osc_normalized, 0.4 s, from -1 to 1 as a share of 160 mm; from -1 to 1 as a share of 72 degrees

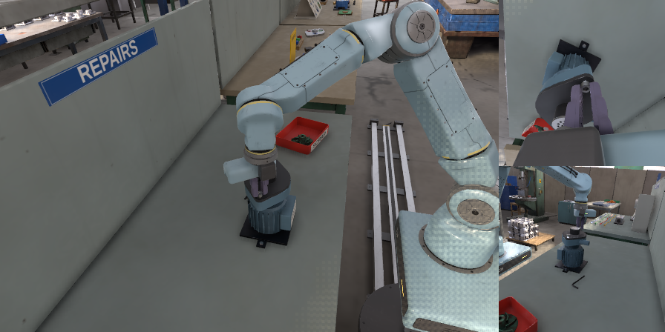R 536 134 186, 1 1 -100, 79 61 1, 11. Camera 388 629 648, 26 -75 -61, -96 -29 -6

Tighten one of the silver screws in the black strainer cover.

[-0.003, 0.026, -0.001, 0.004, 0.006, -0.637, 0.78]
